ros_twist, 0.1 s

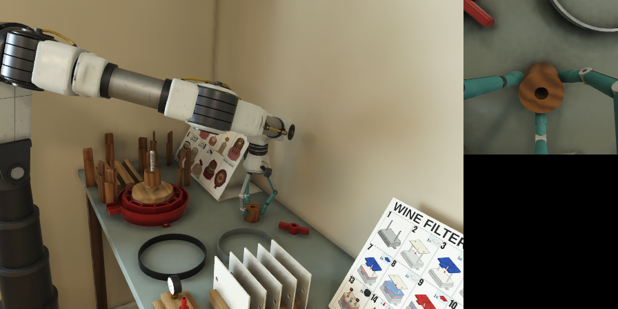R 584 -390 33, 0 0 -100, -54 84 1, 48, tips 0 -30 200, 27 15 200, -26 15 200. Base. Camera -320 -1073 674, 70 61 -37, 67 -74 6

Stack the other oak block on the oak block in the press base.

twist: {linear: {x: 0.000, y: 0.000, z: 0.000}, angular: {x: 0.00, y: 0.00, z: 0.00}}
gripper: {position: 0.030}
thumb: {thumb_x: 0.000, thumb_y: 0.086, thumb_z: -0.031}
index: {index_x: -0.101, index_y: -0.056, index_z: -0.046}
middle: {middle_x: 0.099, middle_y: -0.061, middle_z: -0.046}
cmd_vel: {linear: {x: 0.000, y: 0.000}, angular: {z: 0.00}}
